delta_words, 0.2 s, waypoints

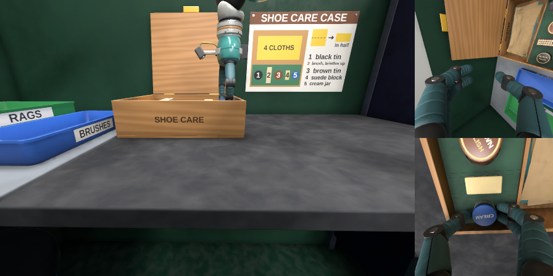R 52 37 456, 0 100 -1, 1 1 100, 46, tips 0 -32 146, 12 31 147, -12 32 147. L -170 -290 475, 1 64 77, 1 77 -64, 40, tips 0 29 146, 12 -28 147, -12 -28 147. Base. Head 0 17. Camera 124, 0 29 96, 100 0 0

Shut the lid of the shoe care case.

R left 1 up 7 away 1 tipaway 0 open 2t500500500i500501500m500501500 L right 0 close 1t500500500i500500500m500500500 B500500500 E501499
